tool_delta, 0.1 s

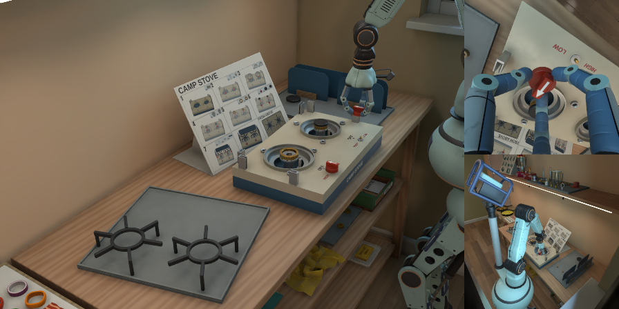R 381 741 1575, 0 100 1, -55 0 -84, 29, tips 0 -22 146, 20 12 146, -19 11 146. Base. Camera 1714, -2 49 87, 100 4 0

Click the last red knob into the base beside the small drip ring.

R520533506499500500485t500520490i478485487m522486487 B500500500
